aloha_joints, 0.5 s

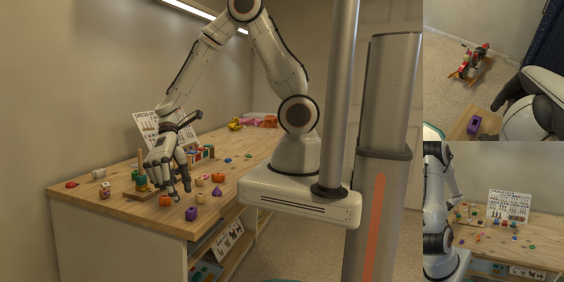R joints -14 22 124 -113 -71 92, 348 224 83, -38 -4 -92, -9 100 -1, 29, tips 21 31 177, 21 102 178, 9 62 105, -14 57 94, -31 55 84. Torso joints 491. Base. Camera -113 870 415, 47 -86 -21, -88 -48 0
[-0.239, 0.376, 2.170, -1.976, -1.239, 1.606, 0.21, 0.021, 0.031, 0.177, 0.021, 0.102, 0.178, 0.009, 0.062, 0.105, -0.014, 0.057, 0.094, -0.031, 0.055, 0.084, 0.491, 0.000, 0.000, 0.000]

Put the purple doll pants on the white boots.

[-0.245, 0.395, 2.187, -1.966, -1.208, 1.561, 0.21, 0.021, 0.031, 0.177, 0.021, 0.101, 0.178, 0.009, 0.062, 0.106, -0.014, 0.057, 0.094, -0.030, 0.056, 0.084, 0.491, 0.000, 0.000, 0.000]
